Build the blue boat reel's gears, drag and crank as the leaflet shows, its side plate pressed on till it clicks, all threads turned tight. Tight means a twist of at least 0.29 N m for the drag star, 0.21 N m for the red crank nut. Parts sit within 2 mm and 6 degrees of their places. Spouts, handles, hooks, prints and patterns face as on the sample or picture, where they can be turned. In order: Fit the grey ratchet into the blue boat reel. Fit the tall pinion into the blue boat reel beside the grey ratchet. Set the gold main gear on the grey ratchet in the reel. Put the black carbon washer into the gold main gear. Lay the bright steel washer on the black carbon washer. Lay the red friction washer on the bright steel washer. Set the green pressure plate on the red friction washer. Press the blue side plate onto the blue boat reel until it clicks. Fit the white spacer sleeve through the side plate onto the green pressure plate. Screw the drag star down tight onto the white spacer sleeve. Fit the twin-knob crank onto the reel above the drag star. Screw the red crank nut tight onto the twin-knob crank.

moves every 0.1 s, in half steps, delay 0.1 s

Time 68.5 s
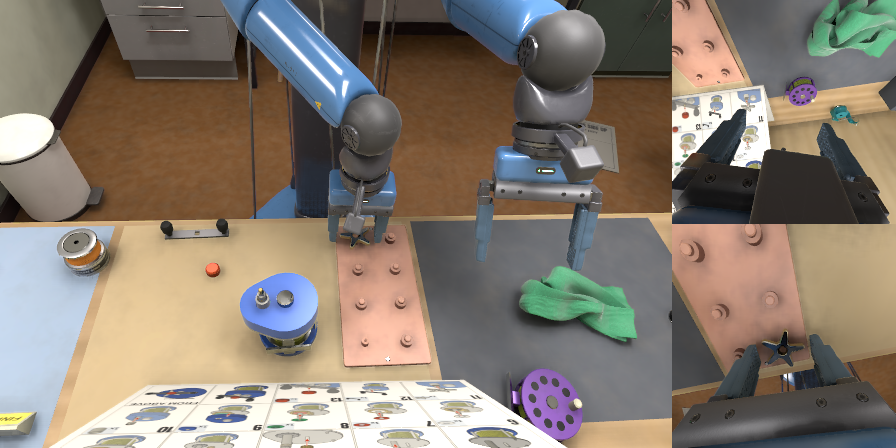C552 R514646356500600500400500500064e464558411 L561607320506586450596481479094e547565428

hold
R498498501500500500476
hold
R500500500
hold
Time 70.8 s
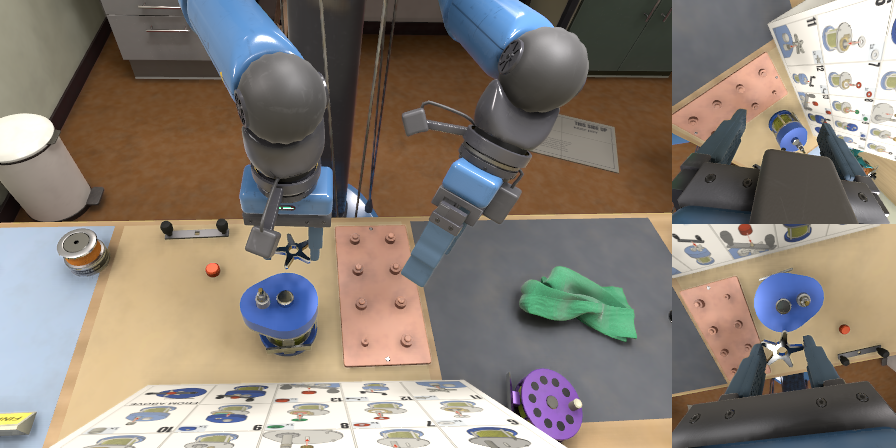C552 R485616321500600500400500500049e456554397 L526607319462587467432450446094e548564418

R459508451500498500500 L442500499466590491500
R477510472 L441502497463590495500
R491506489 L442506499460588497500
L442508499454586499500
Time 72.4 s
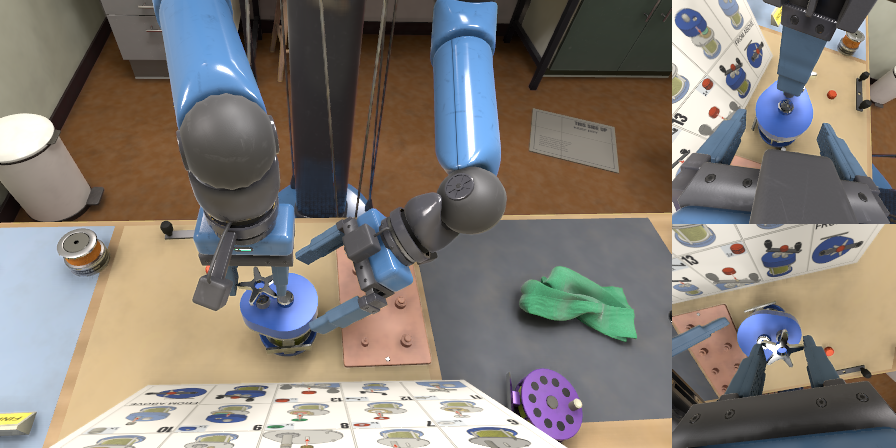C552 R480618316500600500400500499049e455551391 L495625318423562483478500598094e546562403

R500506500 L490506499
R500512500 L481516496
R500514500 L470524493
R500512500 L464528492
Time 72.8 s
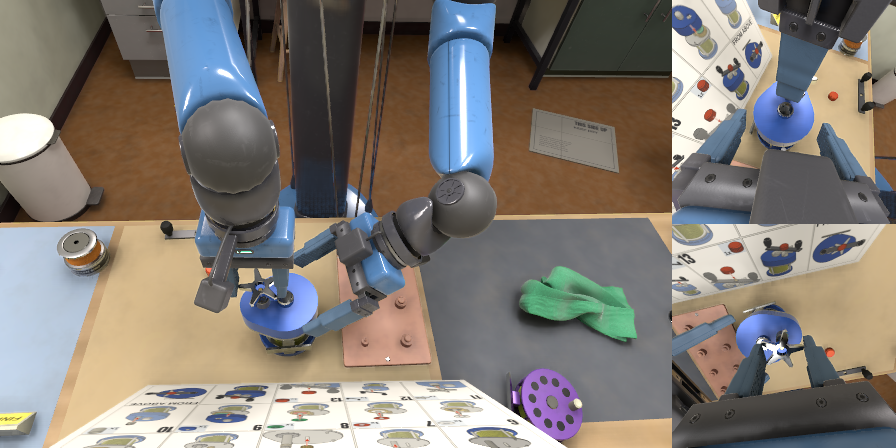C552 R480620316500600500400500499049e455551391 L490630317423562483478500598094e545561401

R500506500 L467524493
L476518496
L489508498
hold
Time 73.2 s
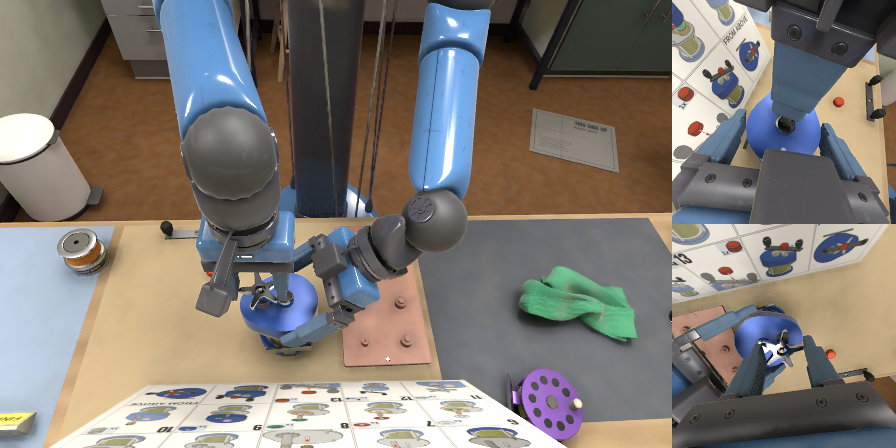C552 R480621316500600500400500499049e455551391 L486633316423562483478500598094e543560396

L501500502
L501500502500500500485
hold
hold
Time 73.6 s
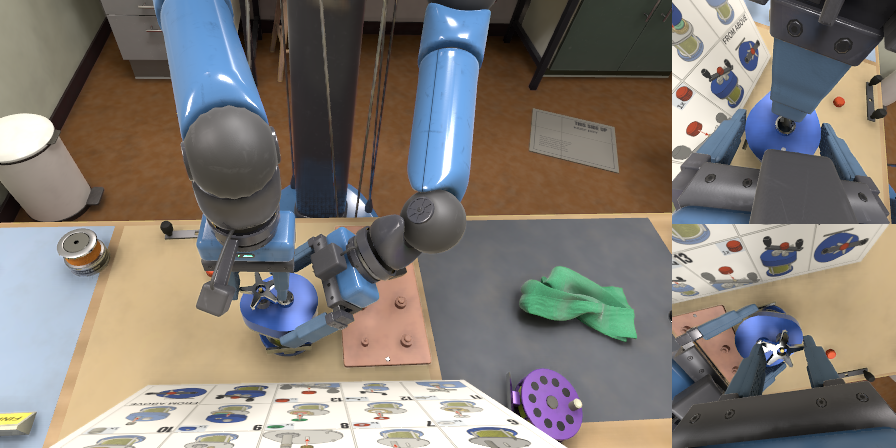C552 R480621316500600500400500499049e455551391 L486633316423562483478500598086e543560396

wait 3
L500500500500500500492
hold
hold
R500508500
R500514500
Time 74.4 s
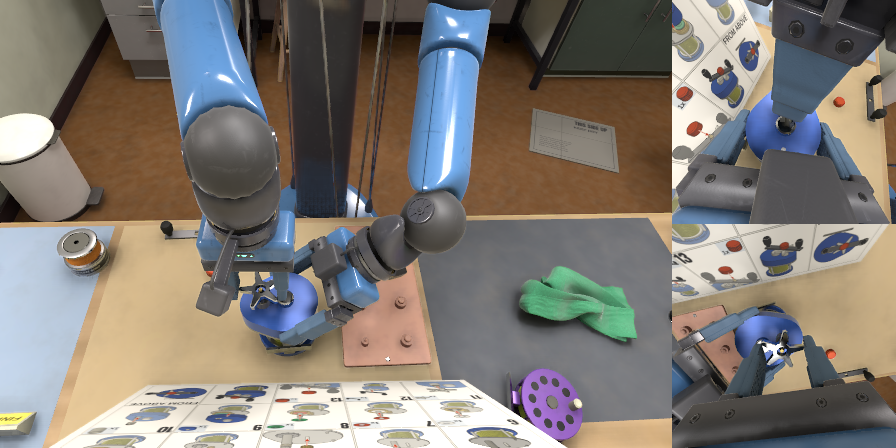C552 R480622316500600500400500499049e455551391 L486633316423562483478500598085e543560396

R500516500
R500514500500508500500
R500508500500548500500
R499506503500592500500
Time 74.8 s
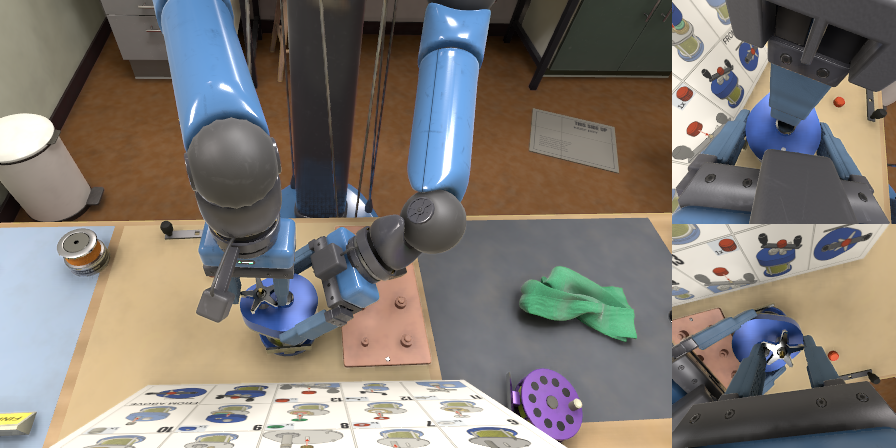C552 R480624316500600500403500523049e456550390 L486633316423562483478500598085e543560396

R501506502500612500500
R501506502500616500500
R501506502498616501500
R501506502498616501500
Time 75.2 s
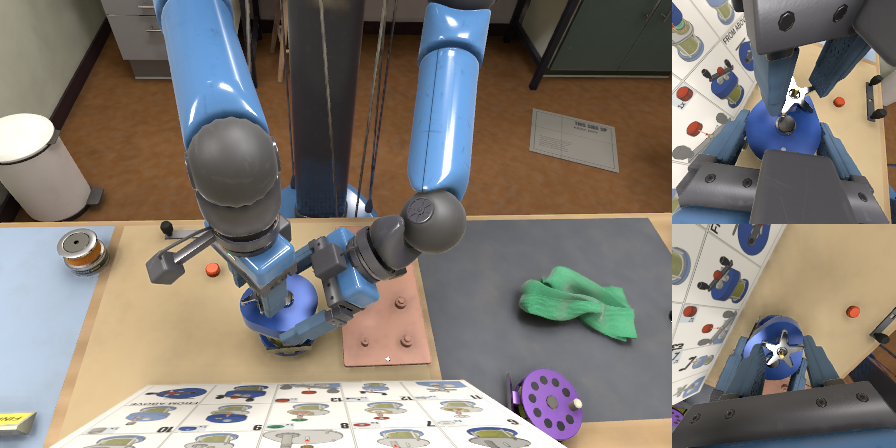C552 R480624316500600500455500589049e455551391 L486633316423562483478500598085e543560396

R503506501500616500500
R503506501500616500500
R502506499498616501500
R502506499498616501500
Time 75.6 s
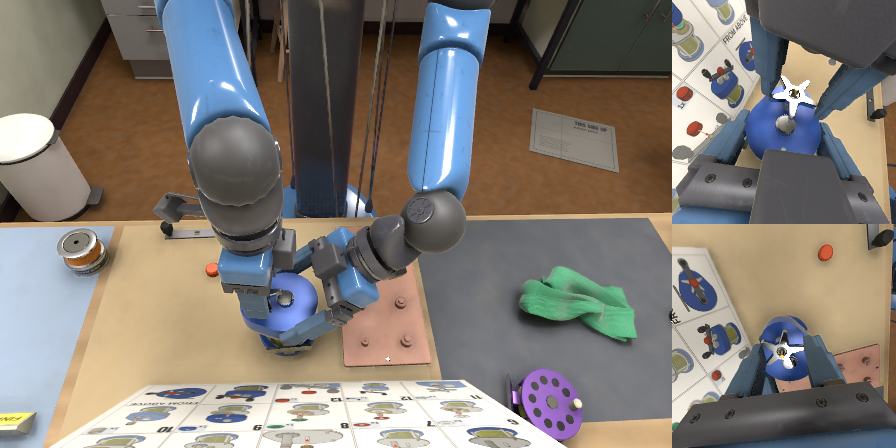C552 R481624316500600500528500596049e456551391 L486633316423562483478500598085e543560396

R502506499498616501500
R501506497500616500500
R501506497500616500500
R501506497498616501500
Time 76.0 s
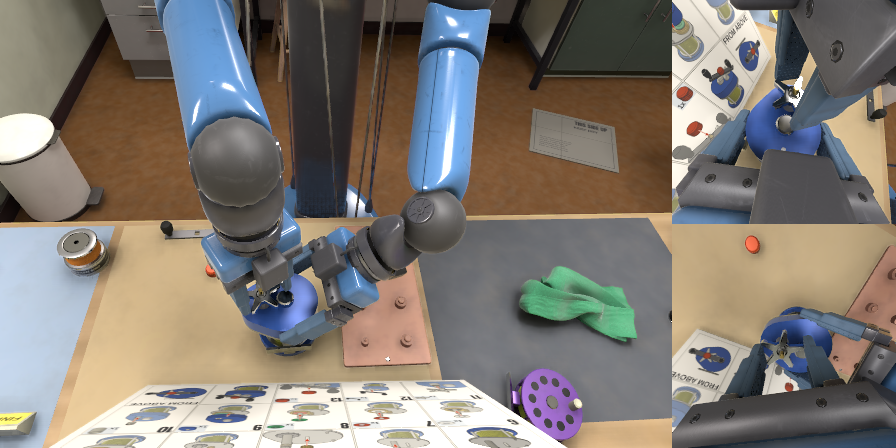C552 R481624316500600500595500530049e456550390 L486633316423562483478500598085e543560396

R501506497498616501500
R498506497500616500500
R498506497501616502500
R499506498501616502500
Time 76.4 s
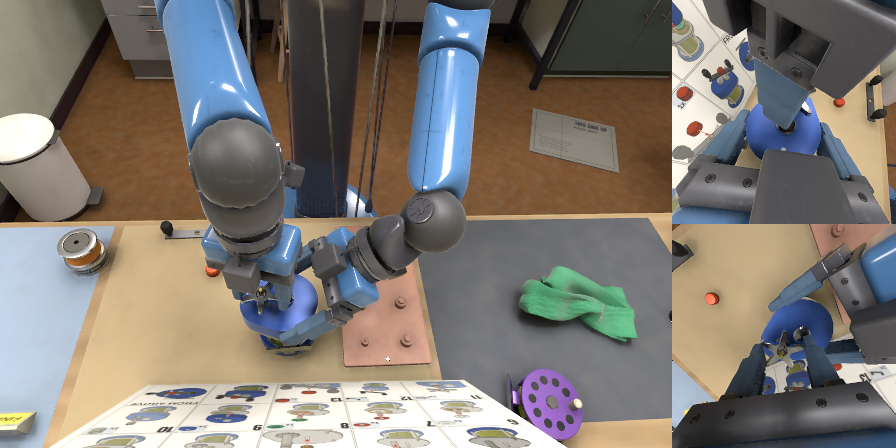C552 R481624315500600500590500456049e456550390 L486633316423562483478500598085e543560396

R497506499500616500500
R497506499500618500500
R497506499501618502500
R497506499500616500500
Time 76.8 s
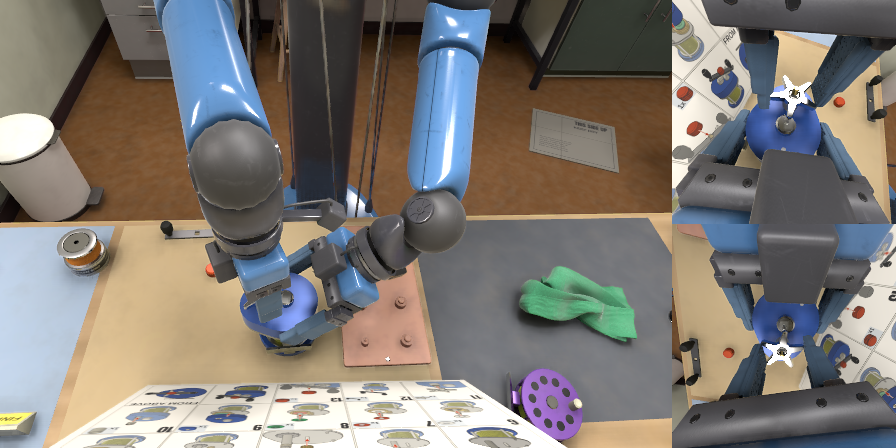C552 R481624315500600500523500403049e456550389 L486633316423562483478500598085e543560396

R497506502500616500500
R497506502500616500500
R497506502500616500500
R497506502500608500500
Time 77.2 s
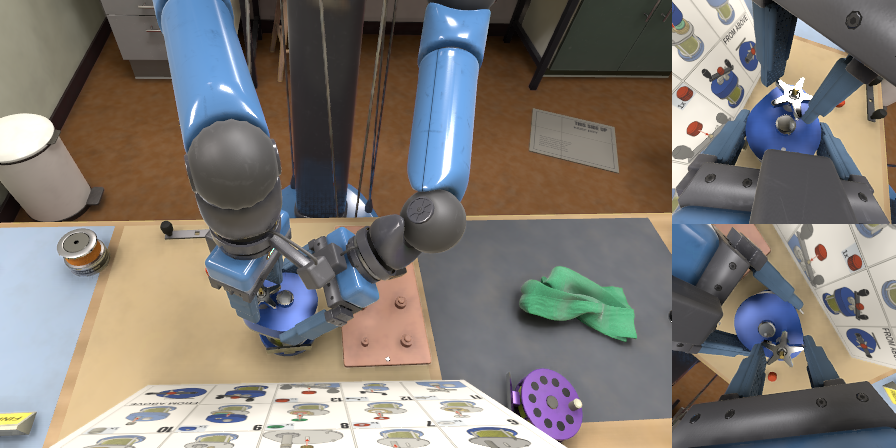C552 R480624315500600500441500419049e456550390 L486633316423562483478500598085e543560396

R498506501500568500500
hold
hold
R500506500500502500500
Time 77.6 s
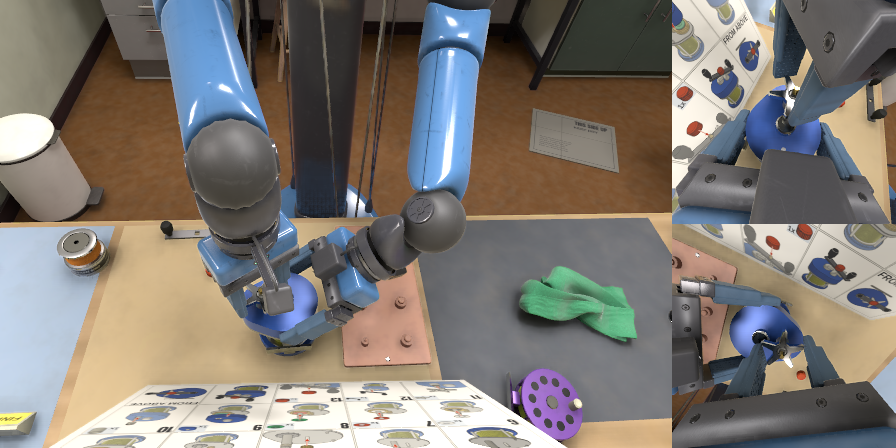C552 R480624315500600500420500440049e456550390 L486633316423562483478500598085e543560396

hold
hold
R498504501500500500516
R500500500500492500500
R501500502500452500500
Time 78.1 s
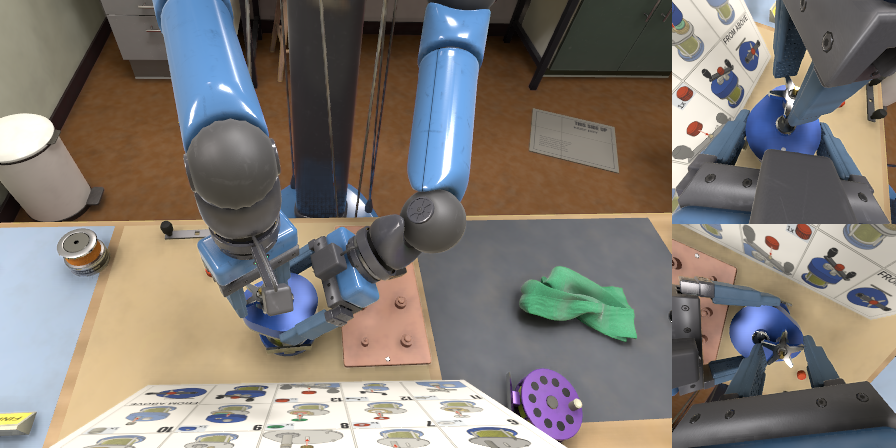C552 R480624315500600500420500440049e456550390 L486633316423562483478500598085e543560396

R501500502500408500500
R502500503500390500500
R502500503500386500500
R501500502500384500500
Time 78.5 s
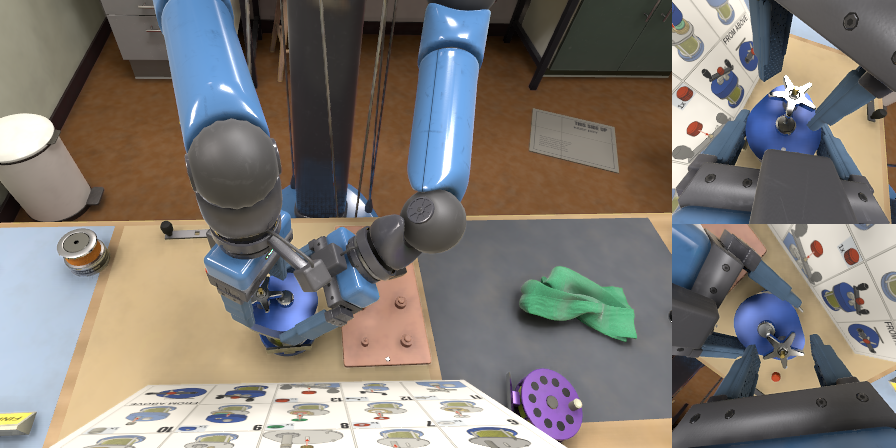C552 R480624316500600500485500401065e456551391 L486633316423562483478500598085e543560396

R500500500500384500500
R500498500500384500500
R500498500500386500500
R500500500500386500500
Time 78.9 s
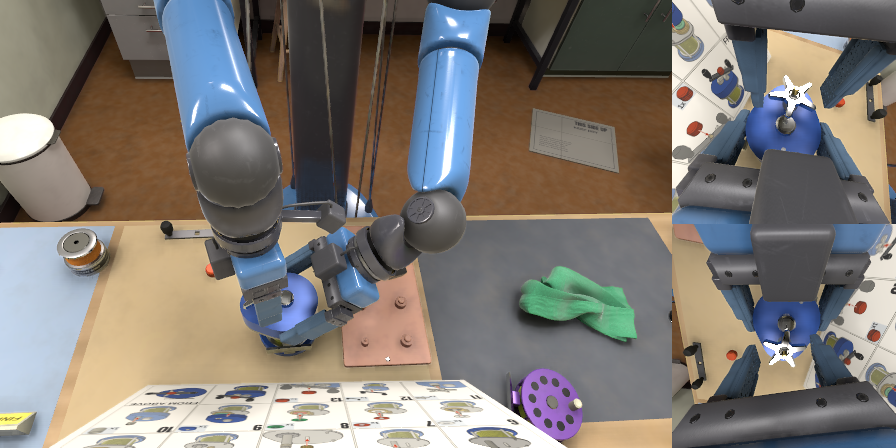C552 R480624316500600500558500419065e456551391 L486633316423562483478500598085e543560396

R500500500501384502500
R500500500501386502500
R500500500500386500500
R500500500502384499500
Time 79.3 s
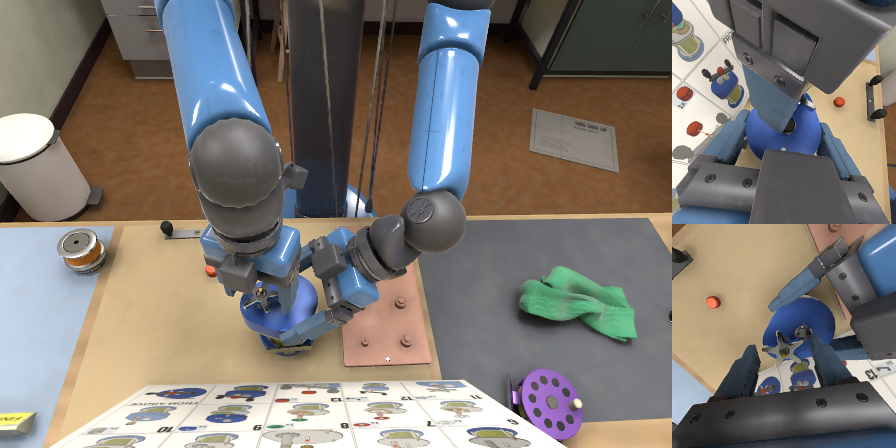C552 R480624316500600500600500491065e456551390 L486633316423562483478500598085e543560396

R500500500500384500500
R500500500500386500500
R500500500500386500500
R500498500500386500500
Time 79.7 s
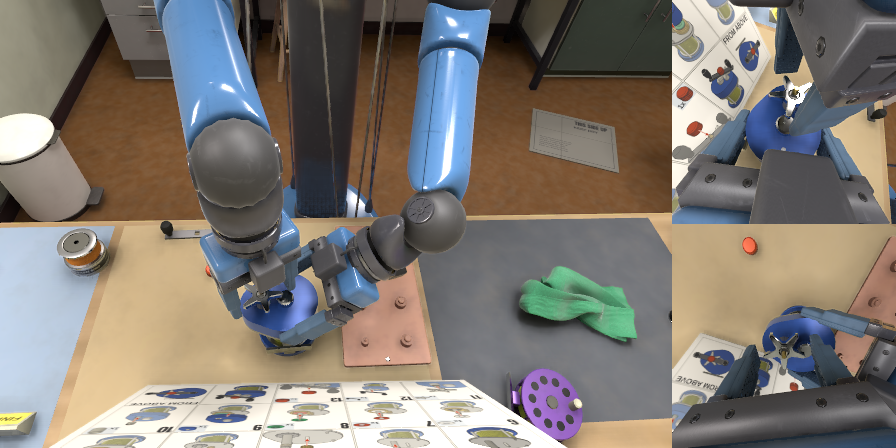C552 R480624316500600500571500571065e456550390 L486633316423562483478500598085e543560396

R500500500500386500500
R500500500500384500500
R500500500500384500500
R500500500500386500500
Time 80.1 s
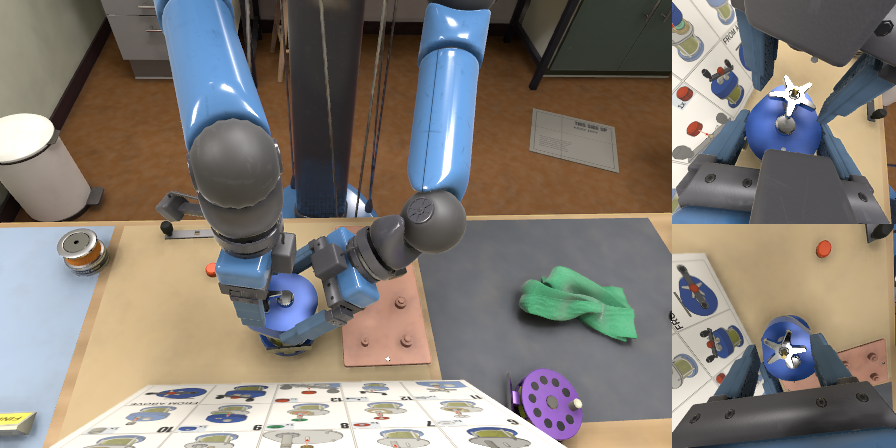C552 R480624316500600500491500600065e456550390 L486633316423562483478500598085e543560396

R500500500500386500500
R500498500500386500500
R501500502500384500500
R503500501500384500500
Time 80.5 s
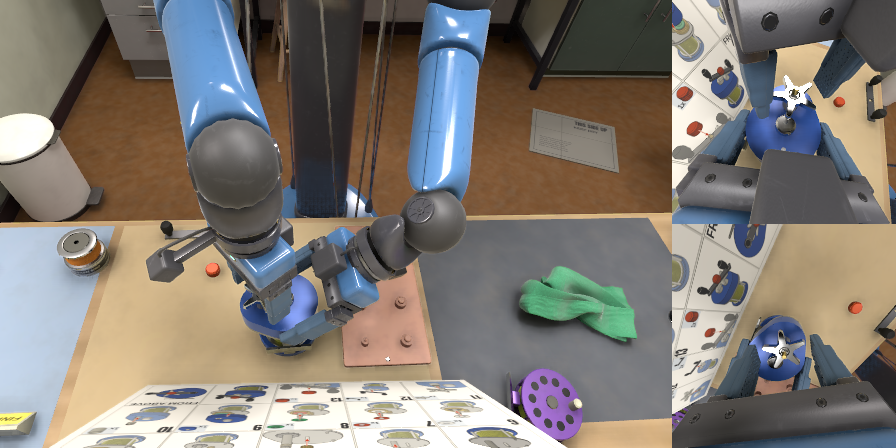C552 R480624316500600500419500558065e456550390 L486633316423562483478500598085e543560396

R503500501500394500476
R503500501500434500500
R503500501500476500500
hold
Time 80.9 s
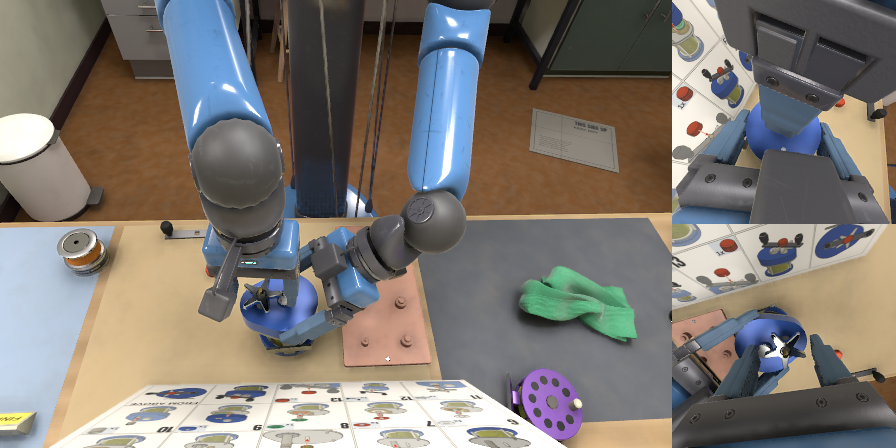C552 R481624316500600500400500499059e456550390 L486633316423562483478500598085e543560396

hold
R500500500
R500500500500508500500
R500500500500548500500
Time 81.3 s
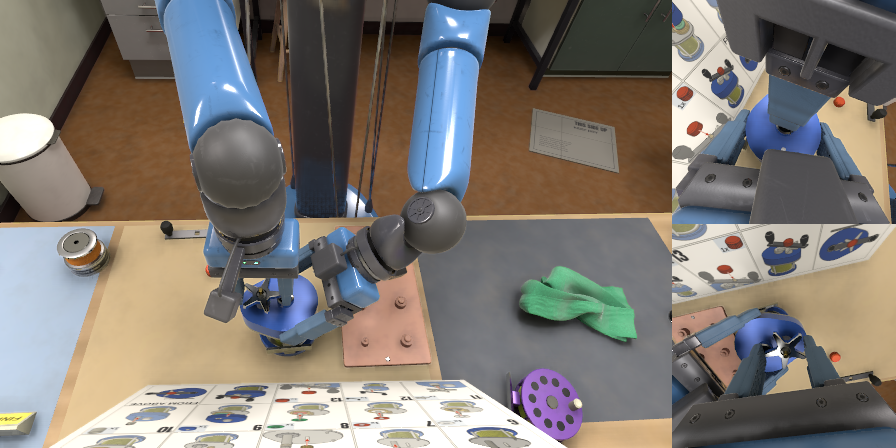C552 R481624316500600500400500500049e456550390 L486633316423562483478500598085e543560396

R499500498500592500500
R499500498500612500500
R499500498500610500500
R499500498500582500500
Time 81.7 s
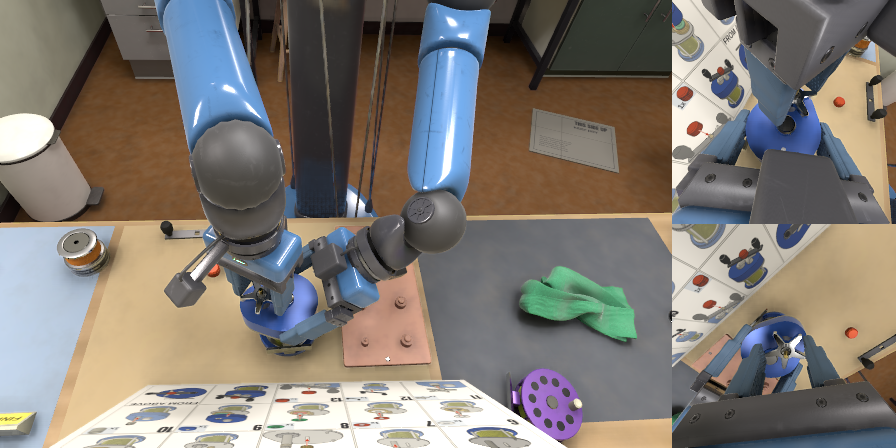C552 R481624315500600500422500562049e456550390 L486633316423562483478500598085e543560396

R500500500500554500500
R500500500500542500500
R500500500500538500500
R500500500500536500500
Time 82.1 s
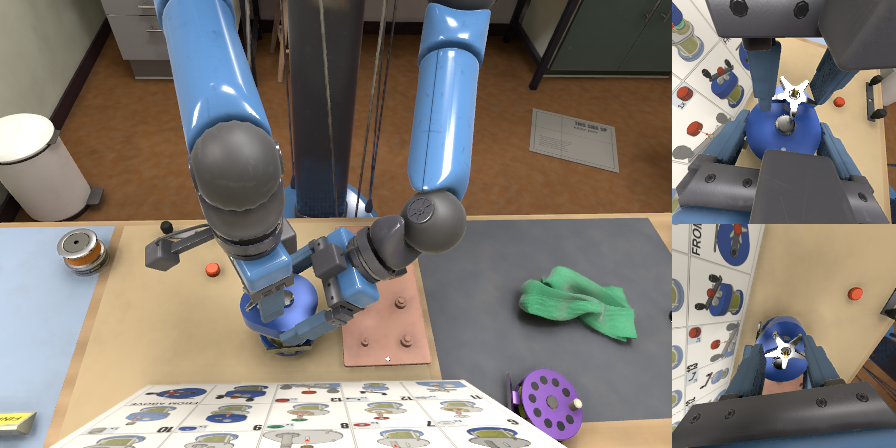C552 R481624315500600500454500589049e456550390 L486633316423562483478500598085e543560396

R498500501500542500500
R497500499500570500500
R497500499500600500500
R498500501500612500500
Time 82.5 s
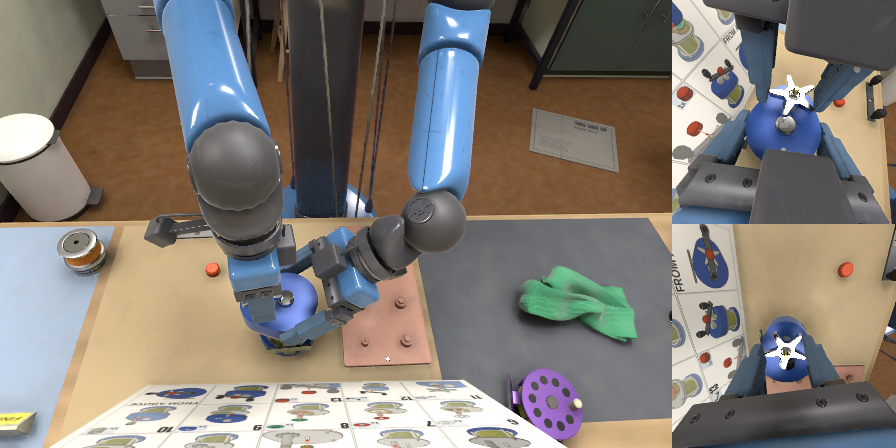C552 R480624315500600500497500600049e456550390 L486633316423562483478500598085e543560396

R498500501500610500500
R498500501500584500500
R498500501500554500500
R500500500500540500500
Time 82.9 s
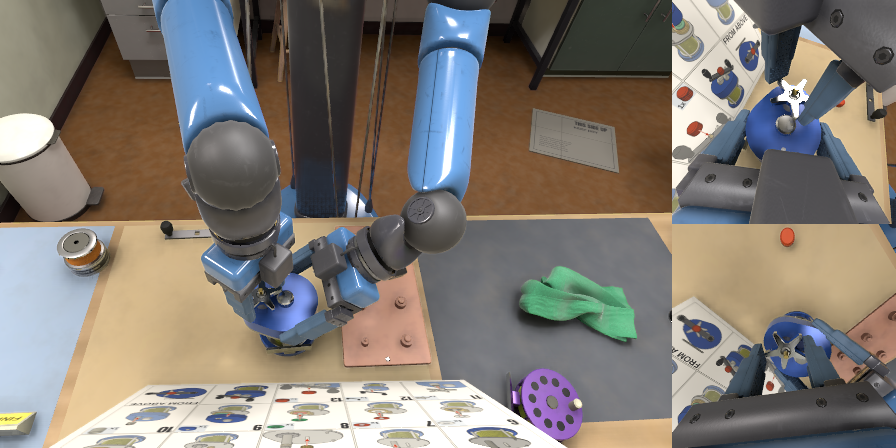C552 R480624315500600500563500578049e455550390 L486633316423562483478500598085e543560396

R500500500500538500500
R498500501500538500500
R498500501500542500500
R498500501500570500500
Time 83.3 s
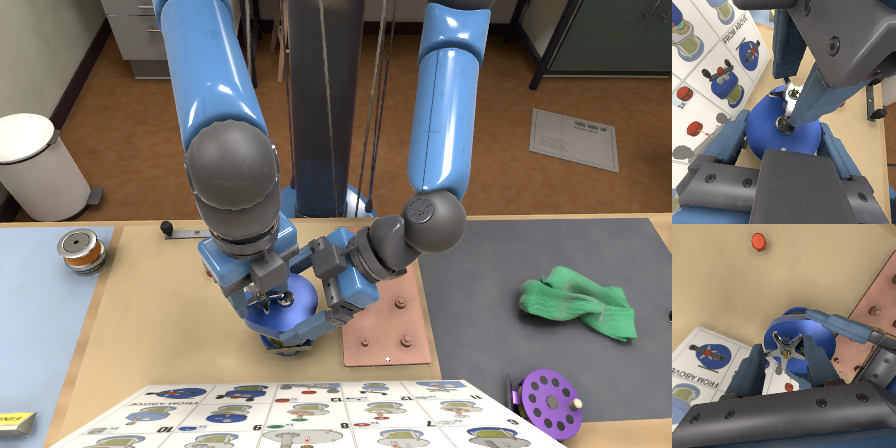C552 R480624315500600500585500552049e455550390 L486633316423562483478500598085e543560396

R498500501500594500500
R498500501500580500500
R500500500501554502500
R500500500501540502500
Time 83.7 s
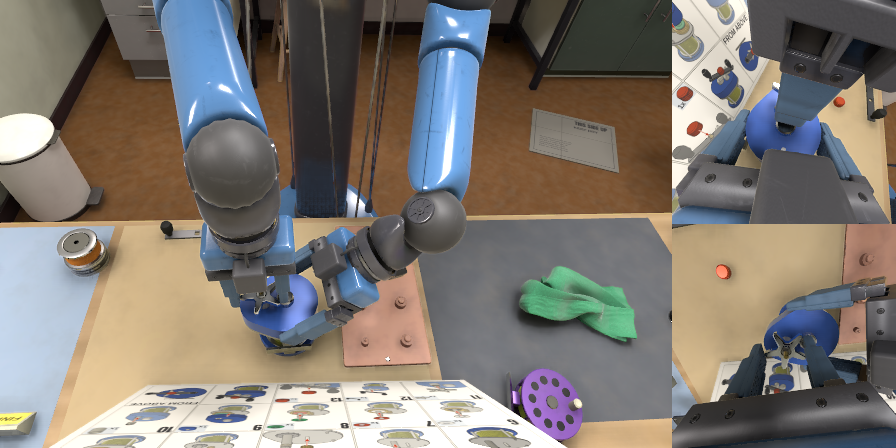C552 R480624316500600500600500502049e455550390 L486633316423562483478500598085e543560396

R500500500500538500500
R498500501498538501500
R500500500500542500500
R500500500500570500500
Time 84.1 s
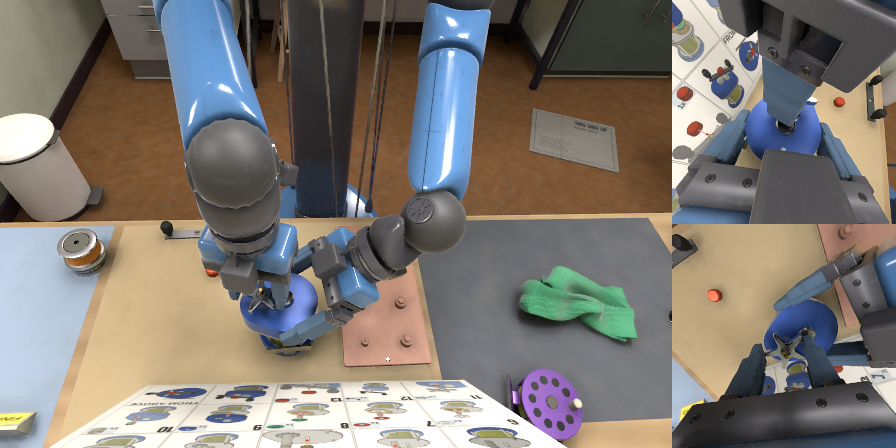C552 R480624316500600500596500473049e455551391 L486633316423562483478500598085e543560396

R501500502500598500500
R501500502500612500500
R501500502500614500500
R501500502500614500500
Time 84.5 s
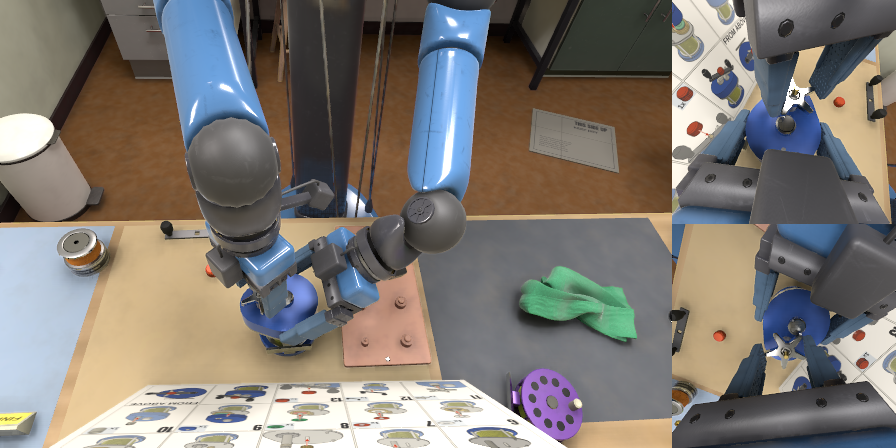C552 R480624316500600500553500415049e455551391 L486633316423562483478500598085e543560396

R500500500501616502500
R500500500501616502500
R500500500500614500500
R500500500500614500500
